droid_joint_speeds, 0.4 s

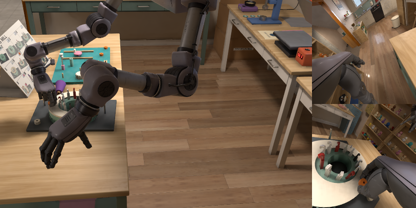R joints 30 4 50 40 -88 -102, 503 -208 95, 0 0 -100, -11 99 0, 17, tips 15 30 124, 22 61 125, 5 63 125, -12 43 56, -28 40 51. L joints 24 25 91 24 -78 0, 592 424 327, 0 0 -100, -100 0 0, 96, tips 15 12 123, 26 -105 124, 5 -106 125, -16 -106 122, -40 -102 103. Torso joints 787. Base. Camera 740 1144 947, -42 -72 -55, -87 49 3

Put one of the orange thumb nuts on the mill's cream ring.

[0.01, 0.00, -0.02, 0.00, 0.01, -0.01, 0.98, 0.000, 0.000, 0.000, 0.000, 0.000, 0.000, 0.000, 0.000, 0.000, 0.000, 0.000, 0.000, 0.000, 0.000, 0.000, 0.00, 0.00, 0.00, 0.00, 0.00, 0.00, 0.00, 0.000, 0.000, 0.000, 0.000, 0.000, 0.000, 0.000, 0.000, 0.000, 0.000, 0.000, 0.000, 0.000, 0.000, 0.000, 0.000, 0.000, 0.000, 0.000]
